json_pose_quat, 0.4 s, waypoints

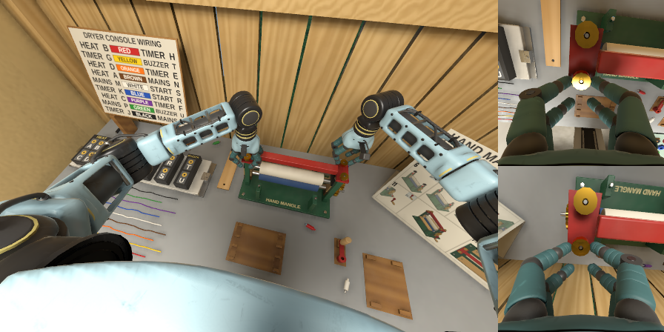R 571 -212 1018, 0 0 -100, -10 99 0, 24, tips 18 -20 131, 19 20 131, -19 18 130, -19 -18 130. L 476 114 1018, 0 0 -100, 10 -100 0, 23, tips 18 20 130, 19 -19 130, -19 -17 130, -19 17 130. Base. Camera 121 17 1548, 53 13 -84, 24 -97 0
{"right": {"position": [0.571, -0.212, 1.018], "rotation": [0.000, 0.052, -0.999, -0.002], "gripper": 0.024, "thumb": [0.018, -0.020, 0.131], "index": [0.019, 0.020, 0.131], "middle": [-0.019, 0.018, 0.130], "ring": [-0.019, -0.018, 0.130]}, "left": {"position": [0.476, 0.114, 1.018], "rotation": [0.001, -0.999, -0.049, 0.001], "gripper": 0.023, "thumb": [0.018, 0.020, 0.130], "index": [0.019, -0.019, 0.130], "middle": [-0.019, -0.017, 0.130], "ring": [-0.019, 0.017, 0.130]}, "base": [0.000, 0.000, 0.000]}

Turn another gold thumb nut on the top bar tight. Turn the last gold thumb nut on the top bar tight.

{"right": {"position": [0.567, -0.225, 1.018], "rotation": [-0.001, -0.295, -0.955, -0.002], "gripper": 0.005, "thumb": [0.018, -0.010, 0.128], "index": [0.019, 0.006, 0.127], "middle": [-0.019, 0.006, 0.126], "ring": [-0.019, -0.006, 0.127]}, "left": {"position": [0.480, 0.127, 1.019], "rotation": [0.001, -0.954, 0.300, -0.002], "gripper": 0.007, "thumb": [0.018, 0.014, 0.129], "index": [0.019, -0.011, 0.128], "middle": [-0.019, -0.012, 0.128], "ring": [-0.019, 0.012, 0.129]}}
